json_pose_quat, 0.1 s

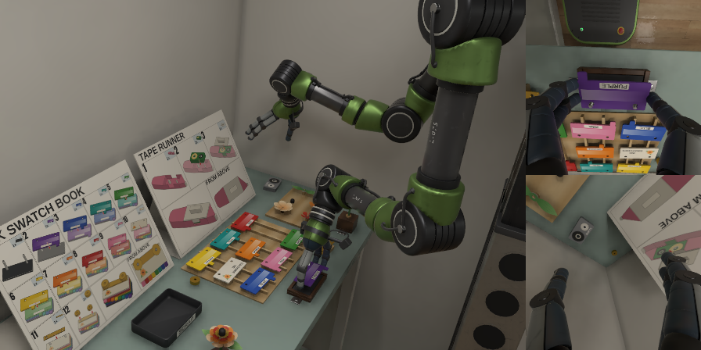R 617 -268 1032, 43 -4 -90, 53 82 22, 126, tips 0 -75 146, 12 74 147, -12 74 147. L 305 90 868, 0 0 -100, 6 100 0, 91, tips 0 55 145, 12 -54 146, -12 -52 146. Base. Camera -7 1119 1675, 37 -81 -46, -88 -46 9
{"right": {"position": [0.617, -0.268, 1.032], "rotation": [0.218, 0.294, 0.929, 0.047], "gripper": 0.126, "thumb": [0.000, -0.075, 0.146], "index": [0.012, 0.074, 0.147], "middle": [-0.012, 0.074, 0.147]}, "left": {"position": [0.305, 0.090, 0.868], "rotation": [0.001, -0.029, -1.000, 0.002], "gripper": 0.091, "thumb": [0.000, 0.055, 0.145], "index": [0.012, -0.054, 0.146], "middle": [-0.012, -0.052, 0.146]}, "base": [0.000, 0.000, 0.000]}

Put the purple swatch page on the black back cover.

{"right": {"position": [0.616, -0.268, 1.032]}, "left": {"position": [0.305, 0.090, 0.857], "rotation": [0.000, -0.029, -1.000, 0.003], "gripper": 0.076, "thumb": [0.000, 0.044, 0.146], "index": [0.012, -0.045, 0.147], "middle": [-0.012, -0.041, 0.147]}}
